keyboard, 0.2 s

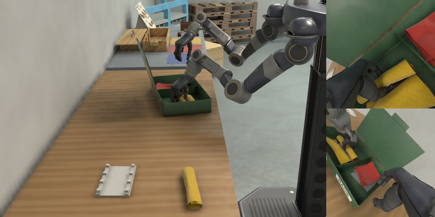R 95 539 2020, -5 100 -4, -82 -7 -57, 39, tips 15 20 124, 23 74 125, 6 74 125, -10 40 66, -21 39 59. L 59 678 1720, 6 100 -8, 97 -4 24, 15, tips 14 -28 124, 24 -57 125, 6 -59 126, -10 -43 56, -22 -42 51. Base. Camera 1542, -1 38 92, 100 4 0

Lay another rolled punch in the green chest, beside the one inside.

R> x1 L> f1 x14 thumb -1 8 5 index 1 -5 2 middle 0 -5 3 ring 0 1 2
